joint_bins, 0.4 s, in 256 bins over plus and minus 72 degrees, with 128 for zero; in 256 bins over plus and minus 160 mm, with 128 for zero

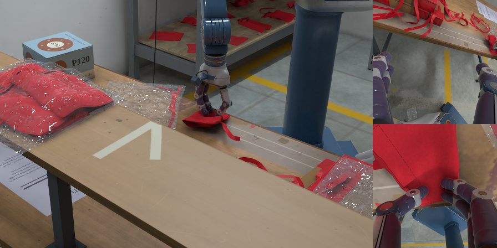R joints 135 44 92 -45 -41 139, 509 -458 778, 1 1 -100, -73 -68 -1, 19, tips 0 -19 145, 12 17 146, -12 17 146. L joints 135 -5 101 99 -45 -25, 641 37 911, 43 -70 -57, -66 -68 33, 126, tips 0 75 145, 12 -74 147, -12 -74 147. Torso joints 635. Camera 2009 -675 1598, -87 8 -49, 8 100 2

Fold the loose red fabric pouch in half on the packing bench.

128 128 128 128 128 128 45 128 128 128 128 129 128 128 129 128 128 128 128 128 128 128 255 128 128 128 128 128 128 128 128 128 128
